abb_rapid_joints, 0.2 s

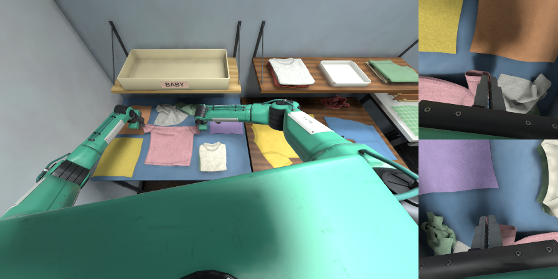R joints 60 18 -94 72 47 -65 -12, 653 -75 92, 29 -6 -96, -94 18 -29, 3. L joints 43 29 -50 59 47 -61 -80, 736 320 94, 30 -5 -95, 94 -17 30, 4. Torso joints 832. Base. Camera 123 -11 846, 49 -9 -87, -18 -98 0
T_ROB_R: MoveAbsJ [59.6,17.6,-94.5,72.0,47.0,-64.6,-11.7], vmax, fine, tool0;
T_ROB_R: g_MoveTo 3.0;
T_ROB_L: MoveAbsJ [43.1,29.3,-50.3,58.7,46.8,-61.3,-80.3], vmax, fine, tool0;
T_ROB_L: g_MoveTo 3.6;
Set_torso [831.7];
Set_base [0.0,0.0,0.0];

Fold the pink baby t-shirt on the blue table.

T_ROB_R: MoveAbsJ [60.8,18.2,-94.6,74.1,43.4,-65.2,-9.3], vmax, fine, tool0;
T_ROB_R: g_MoveTo 0.9;
T_ROB_L: MoveAbsJ [43.0,30.3,-49.6,61.6,45.7,-59.5,-78.9], vmax, fine, tool0;
T_ROB_L: g_MoveTo 1.6;
Set_base [-0.1,-0.2,0.0];
